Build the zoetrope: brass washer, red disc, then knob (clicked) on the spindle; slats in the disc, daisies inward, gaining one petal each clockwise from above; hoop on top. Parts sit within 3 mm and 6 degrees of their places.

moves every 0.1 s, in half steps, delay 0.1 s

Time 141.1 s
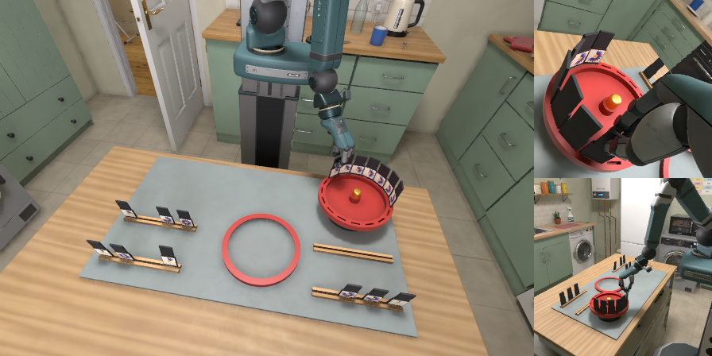C546 R560630395508600503538500407001t515538625i521553625m505556627e531493438

Rt500495500i500505500m500505500
Rt500491500i500511500m500510499
Rt500493500i500508501m500507499
Rt500496500m500503499
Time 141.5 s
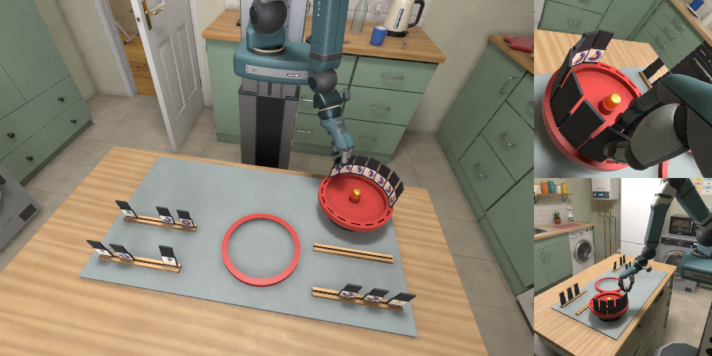C546 R560631395508600503538500407011t515534625i521558625m505561627e531493438

Ri500501500
Rt500501500
hold
hold
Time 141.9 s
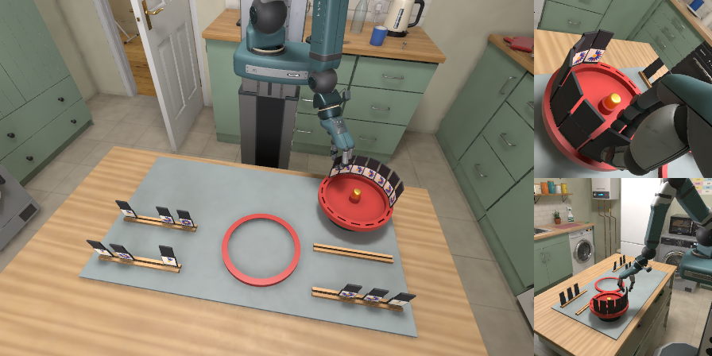C546 R560631395508600503538500407019t515530625i521563625m505564626e531493438

R500482500
R498464500
R488458498
R472464495498504502500
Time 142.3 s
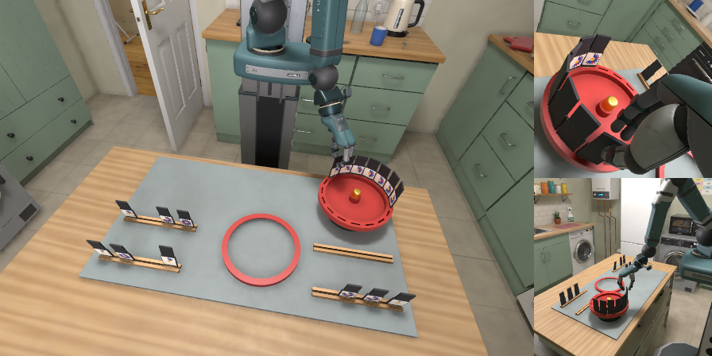C546 R560626395508600503538500407018t515530625i521563625m505564626e528489443

R442476488496508504500
R415486481496514506500
R397494475496516508500
R389500476494518510500
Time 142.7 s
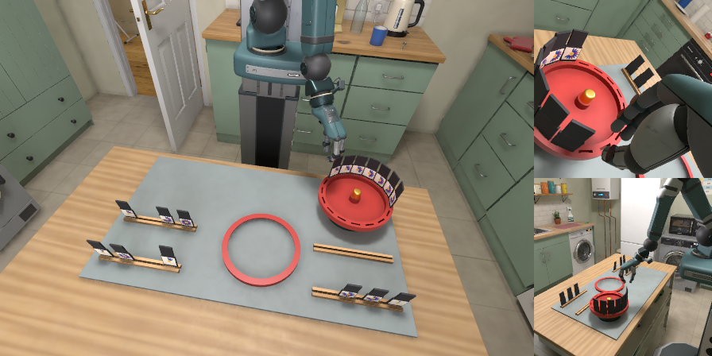C546 R549621393506600501532499405018t515531625i521563625m505564626e522486445

R385504474494518510500
R383506474494518510500
R381508474496518510500
R381508474496518512500
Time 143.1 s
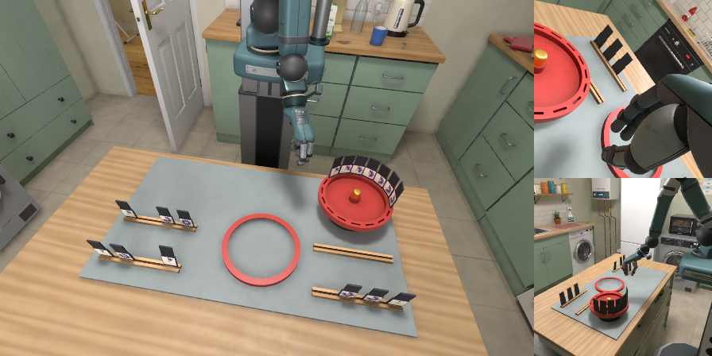C546 R526622387499600497520497402018t515531625i521563625m505564626e512486442

R381508472496518512500
R381508474498518512500
R381508474498518512500
R381508474498516512500
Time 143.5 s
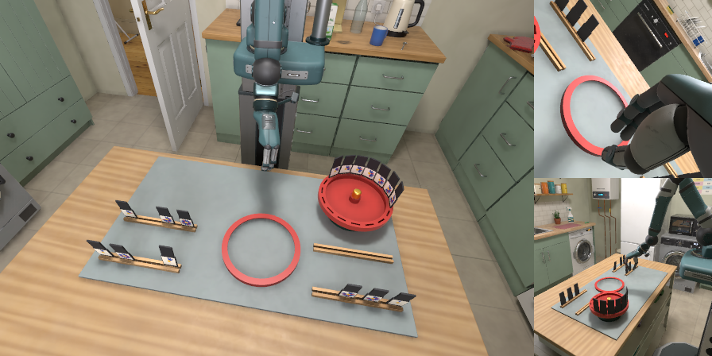C546 R500624381490599496506496400018t515531625i521563625m505564626e500488438

R381510476498514512500
R381508476500514512500
R381508476500512512500
R381508476500512512500
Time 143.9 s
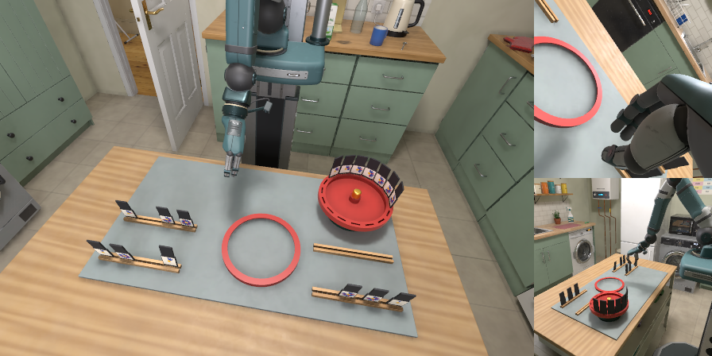C546 R479625377483599497497496400018t515531625i521563625m505564626e492491436

R383508476500510512500
R383508476502508512500
R383508476502508512500
R383508476502506512500
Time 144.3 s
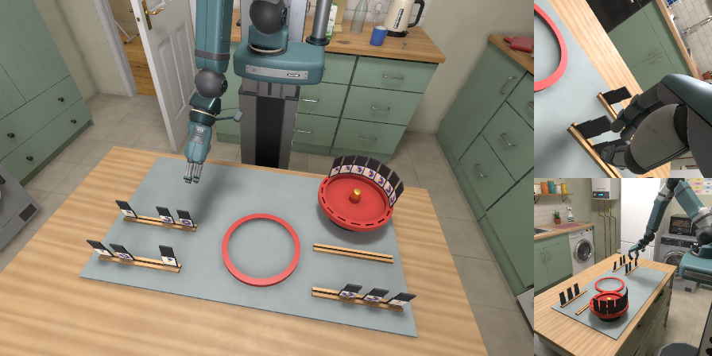C546 R455627372475597500490497401018t515531625i521563625m505564626e482495434

R385510476502506512500
R385510476502504512500
R385512476502504512500
R389516476504502512500
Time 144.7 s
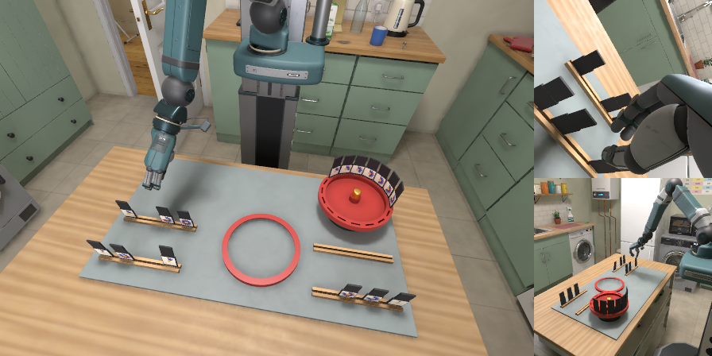C546 R428629366467594503485498401018t515531625i521563625m505564626e469504431

R401522479504502510500
R417526483502502508500
R448530490500500506500
R478530495
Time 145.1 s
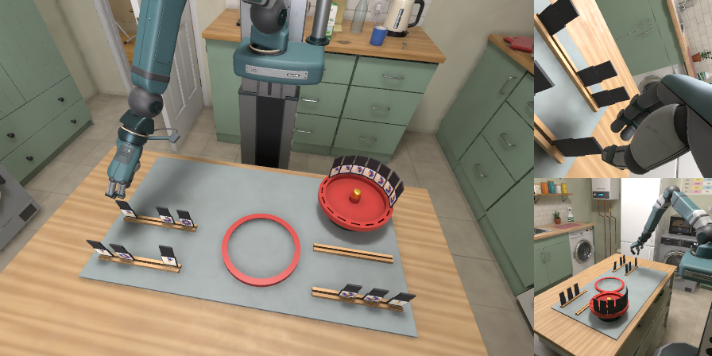C546 R410633362462592506484500401018t515531625i521563625m505564626e462511429

R494520500
hold
hold
R500500500500500500500
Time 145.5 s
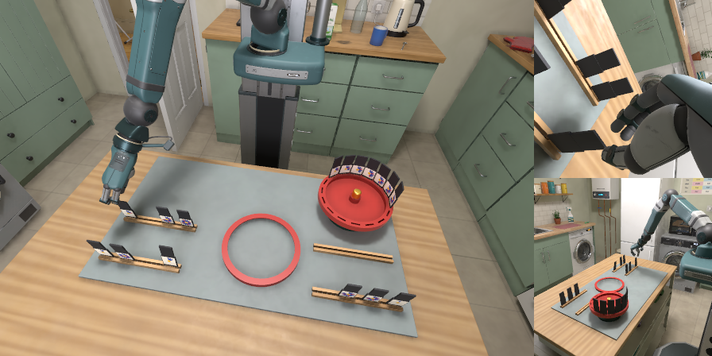C546 R407637361460592506484500401018t515531625i521563625m505564626e460515428

R500502498
R502512498500498502500
R502522498500496502500
R502530498500498502500
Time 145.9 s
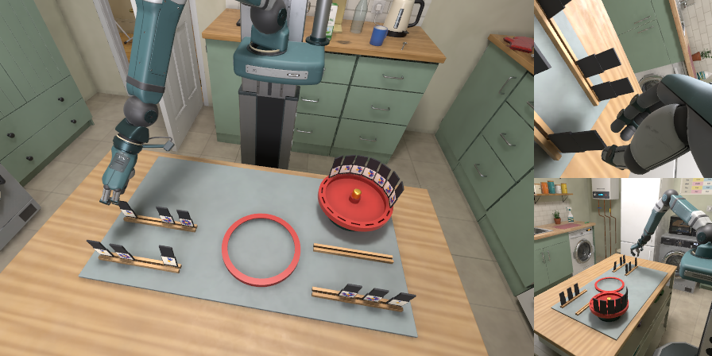C546 R407638361460591506485500401018t515531625i521563625m505564626e460516427

R500536498t500506499i500495500m500494499
R500534498
R500526500t500506500i500495500m499494500
R502514500t500504500i500495500m499495500
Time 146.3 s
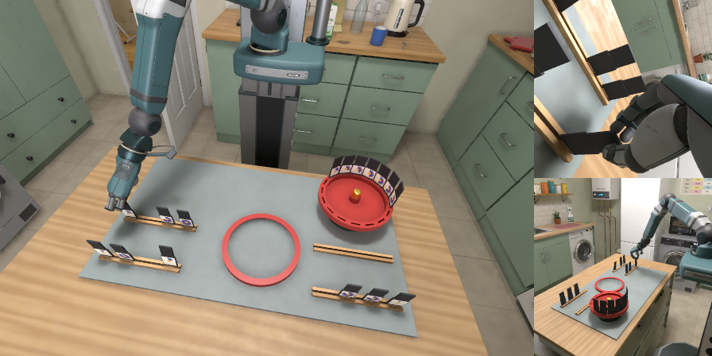C546 R407645361459591506486500401011t515534624i521560625m505560625e458521425

Rt500503500i500495500m500495500
R500500500t500505500i500495500m500495500
R500496500t500503500i500494500m500495500
R500482500t500503499i500498499m500499499
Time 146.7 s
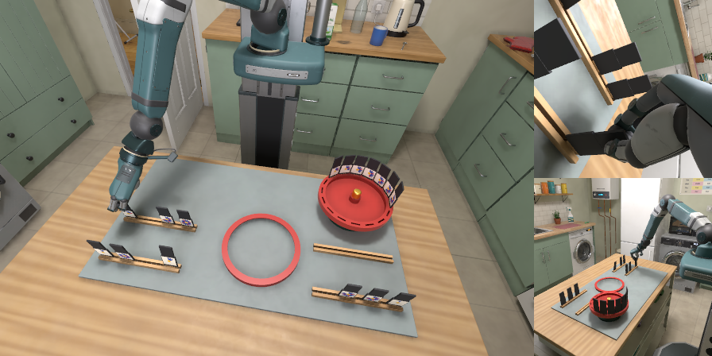C546 R407647361459591506486500401002t515538625i521555626m504555626e458523424

R504468500t501507497i499496498m500498498
R520460505500498500500t501512496i499495497
R542458511500494500500t501511496
R573462516500490500500i499493497m501496498
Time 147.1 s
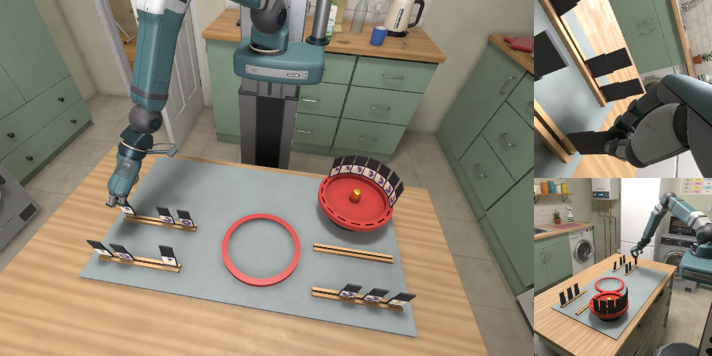C546 R410640361459591505487500401000t515539624i521554625m504554625e461515427

R597466519500486500500
R609472523500484500500
R611474524500484500500
R613478524500484500500
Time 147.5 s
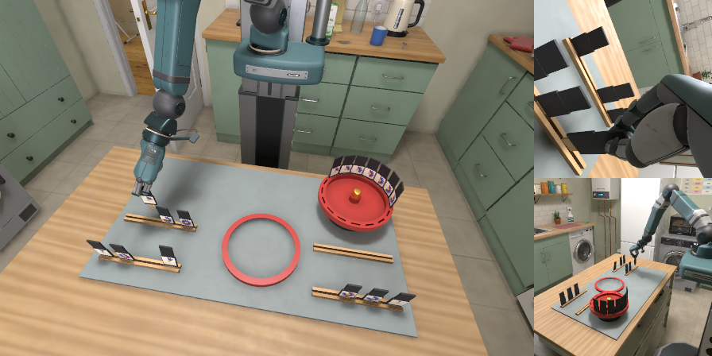C546 R427634365458591501495499400000t515539624i520553625m505554625e469507428

R613480522500482498500
R615480522500480500500
R615480522500480500500
R615480522500478498500
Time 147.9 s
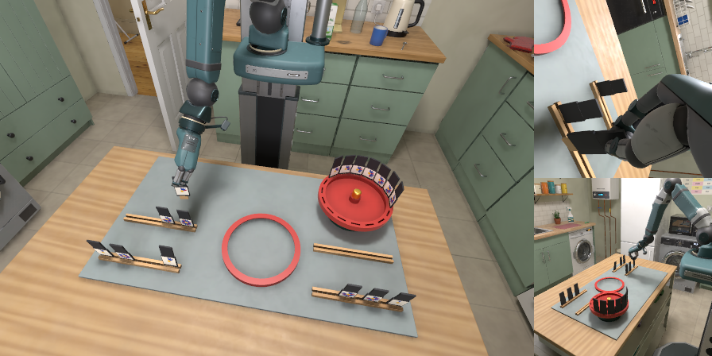C546 R451629370458591495509499400000t515539624i520553625m505554625e480498431

R617480522500476498500
R617480522498476498500
R617480524498474498500
R617480524500472498500
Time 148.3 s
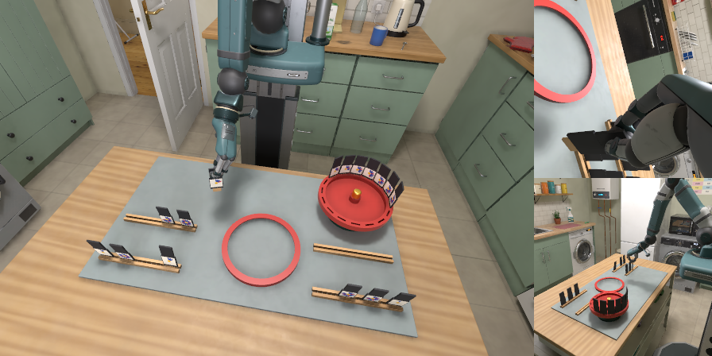C546 R474625374460591487525498403000t515539624i520553625m505554625e491492434

R617480522500472498500
R617480522500472498500
R617480524500470498500
R619480524500468498500
